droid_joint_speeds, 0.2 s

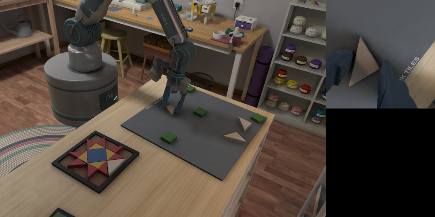R joints 5 33 111 -4 47 -99, 486 -50 32, -21 -3 -98, -97 -12 21, 47. Torso joints 151. Base. Camera 874 -935 676, -34 75 -57, 89 45 6

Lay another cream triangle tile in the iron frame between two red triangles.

[0.00, 0.01, -0.01, 0.00, 0.01, 0.00, 0.59, 0.000, 0.000, 0.000, 0.00]
